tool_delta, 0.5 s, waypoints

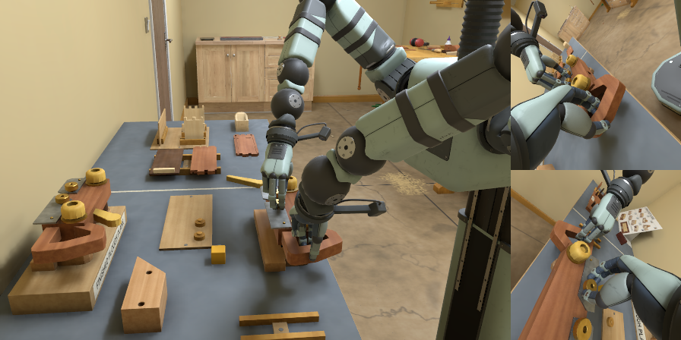R 52 390 808, 0 100 0, -29 0 -96, 17, tips 13 25 104, 20 54 105, 5 56 106, -8 35 48. L 100 420 672, 0 100 0, 15 0 -99, 18, tips 12 -24 104, 20 -56 105, 5 -53 105, -8 -36 47. Base. Camera 1357, 0 37 93, 100 0 0

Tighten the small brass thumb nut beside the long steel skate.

R498500500500501617485t502515496i498493498m500490496r500500500 L500501500500500500485t501479493i500511496m500510496r500500500 B500500500
